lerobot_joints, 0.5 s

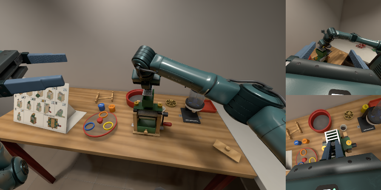R joints 90 2 -75 76 -128 94 71, 580 50 1172, 58 -3 -82, -4 -100 1, 13. L joints 31 37 37 137 -74 87 -5, 328 232 1353, 55 -83 -7, -83 -54 -12, 110. Torso joints 490. Base. Camera 117 12 1438, 82 11 -56, 14 -99 0
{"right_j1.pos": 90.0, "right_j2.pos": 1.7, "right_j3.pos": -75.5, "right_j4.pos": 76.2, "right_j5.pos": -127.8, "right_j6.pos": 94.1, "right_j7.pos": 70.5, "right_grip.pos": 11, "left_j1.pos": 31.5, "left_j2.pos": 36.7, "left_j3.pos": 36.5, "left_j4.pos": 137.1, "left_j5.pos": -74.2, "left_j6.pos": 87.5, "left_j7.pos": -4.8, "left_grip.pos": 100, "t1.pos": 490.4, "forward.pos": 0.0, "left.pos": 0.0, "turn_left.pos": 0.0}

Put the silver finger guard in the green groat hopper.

{"right_j1.pos": 87.6, "right_j2.pos": 4.6, "right_j3.pos": -71.8, "right_j4.pos": 77.5, "right_j5.pos": -124.6, "right_j6.pos": 91.2, "right_j7.pos": 70.5, "right_grip.pos": 0, "left_j1.pos": 31.5, "left_j2.pos": 36.7, "left_j3.pos": 36.6, "left_j4.pos": 137.1, "left_j5.pos": -74.2, "left_j6.pos": 87.5, "left_j7.pos": -4.8, "left_grip.pos": 100, "t1.pos": 490.4, "forward.pos": 0.0, "left.pos": 0.0, "turn_left.pos": 0.0}
